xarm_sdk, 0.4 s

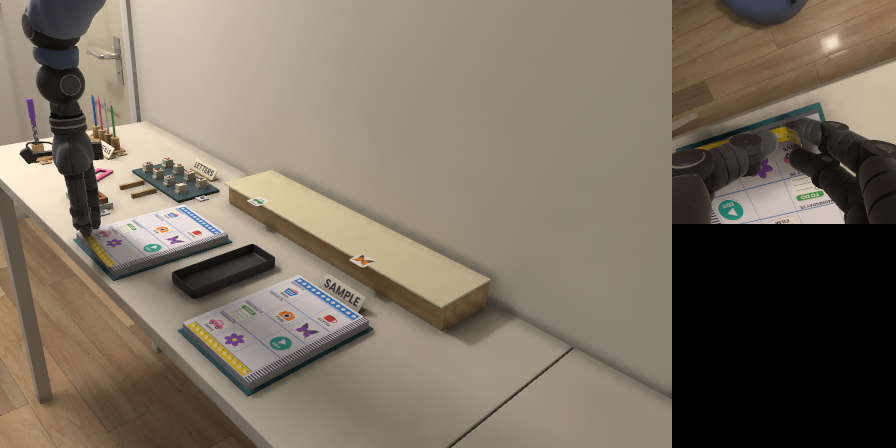R 569 43 -2, 2 -7 -100, 26 96 -6, 11, tips 0 -17 176, 15 18 177, -15 16 178. Camera 380 -1062 530, 51 74 -44, 84 -55 5
arm.set_servo_cartesian([569.0, 42.9, -1.6, -176.4, 1.9, 165.1])
arm.set_gripper_position(64)
arm.move_thumb(0.0, -17.2, 176.0)
arm.move_index(15.2, 17.7, 176.9)
arm.move_middle(-15.2, 15.8, 177.7)

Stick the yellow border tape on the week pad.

arm.set_servo_cartesian([572.0, 46.7, -8.0, -180.5, 0.2, 176.4])
arm.set_gripper_position(79)
arm.move_thumb(0.0, -18.0, 176.9)
arm.move_index(15.2, 20.6, 178.3)
arm.move_middle(-15.2, 16.1, 177.7)
